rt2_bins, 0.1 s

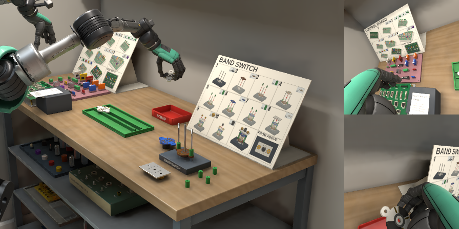R 645 -523 1019, 24 6 -97, 19 -98 -1, 45, tips 16 15 124, 21 75 125, 4 75 125, -13 69 122, -28 71 109. L 507 -67 1127, 0 0 -100, -100 0 0, 96, tips 15 12 123, 21 -106 124, 4 -106 125, -13 -107 122, -28 -104 102. Base. Camera -1092 -1107 1525, 89 30 -34, 32 -95 1

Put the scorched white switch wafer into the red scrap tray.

0 128 128 117 128 128 128 175 128 128 128 128 128 128 128 128 128 128 128 128 128 128 128 128 128 128 128 128 128 0 128 128 128 128 128 128 128 128 128 128 128 128 128 128 128 128 128 128
